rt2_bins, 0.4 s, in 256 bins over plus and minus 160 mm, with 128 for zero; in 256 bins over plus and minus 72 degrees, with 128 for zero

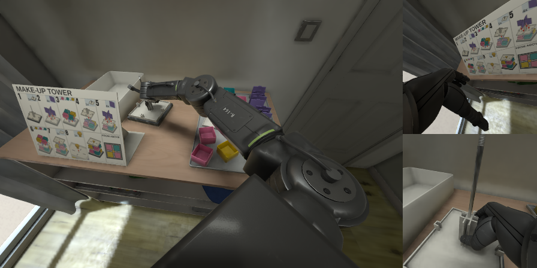R 786 -199 75, 44 31 -84, 58 -82 0, 12, tips 12 22 104, 12 57 104, 5 37 56, -8 33 51, -17 33 46. L 504 265 247, 0 0 -100, -100 0 0, 81, tips 13 10 103, 18 -89 104, 3 -90 105, -11 -90 102, -24 -88 86. Base. Head -38 49. Camera 116 -47 525, 52 -40 -76, -61 -79 0

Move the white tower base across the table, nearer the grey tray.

0 129 128 134 128 128 128 255 128 128 128 128 128 128 128 128 127 128 128 127 128 128 127 129 128 128 128 128 128 0 128 128 128 128 128 128 128 128 128 128 128 128 128 128 128 128 128 128 128 128
